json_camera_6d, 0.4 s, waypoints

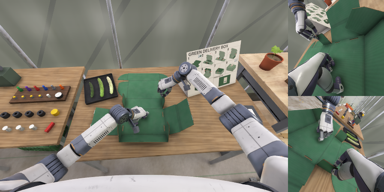R 123 -6 785, 0 60 80, -100 0 0, 0, tips 15 37 124, 17 52 126, 6 44 74, -10 40 66, -21 39 59. L -22 153 756, 1 59 81, -77 53 -37, 25, tips 18 -19 106, 16 -74 108, 6 -44 74, -10 -40 66, -22 -39 60. Base. Head 0 53. Camera 1491, 0 -61 -79
{"right": {"position": [0.123, -0.006, 0.785], "rotation": [0.004, 0.797, -0.604, -1.000, 0.004, -0.001], "gripper": 0.000, "thumb": [0.015, 0.037, 0.124], "index": [0.017, 0.052, 0.126], "middle": [0.006, 0.044, 0.074], "ring": [-0.010, 0.040, 0.066], "little": [-0.021, 0.039, 0.059]}, "left": {"position": [-0.022, 0.153, 0.756], "rotation": [0.643, 0.612, -0.460, -0.766, 0.526, -0.371], "gripper": 0.025, "thumb": [0.018, -0.019, 0.106], "index": [0.016, -0.074, 0.108], "middle": [0.006, -0.044, 0.074], "ring": [-0.010, -0.040, 0.066], "little": [-0.022, -0.039, 0.060]}, "base": [0.000, 0.000, 0.000], "head": [-0.001, 0.918]}

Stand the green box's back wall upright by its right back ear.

{"right": {"position": [0.120, -0.006, 0.789], "rotation": [0.004, 0.794, -0.608, -1.000, 0.004, -0.002], "gripper": 0.000, "thumb": [0.019, 0.068, 0.109], "index": [0.024, 0.019, 0.107], "middle": [0.006, 0.044, 0.069], "ring": [-0.010, 0.040, 0.061], "little": [-0.020, 0.040, 0.055]}, "left": {"position": [-0.023, 0.167, 0.773], "rotation": [0.641, 0.608, -0.468, -0.767, 0.530, -0.362], "gripper": 0.021, "thumb": [0.020, -0.023, 0.109], "index": [0.016, -0.074, 0.108], "middle": [0.006, -0.044, 0.074], "ring": [-0.010, -0.040, 0.066], "little": [-0.021, -0.039, 0.060]}, "base": [0.000, 0.000, 0.000], "head": [0.000, 0.918]}
